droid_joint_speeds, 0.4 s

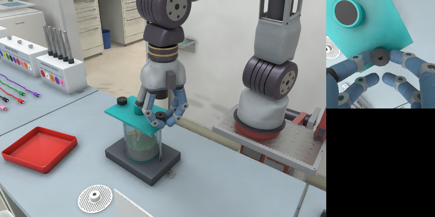R joints 14 6 116 0 59 -164, 712 -100 182, 0 0 -100, -87 50 0, 22, tips 18 -19 146, 18 19 146, -18 9 143, -18 -10 143. Torso joints 355. Base. Camera 1080 207 511, -65 -54 -53, -64 77 0

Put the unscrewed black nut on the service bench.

[-0.01, -0.07, -0.10, 0.00, 0.17, 0.30, 0.95, 0.000, 0.011, -0.004, 0.000, -0.013, -0.006, 0.000, -0.008, -0.004, 0.000, 0.009, -0.004, 0.000, 0.000, 0.000, 0.000]
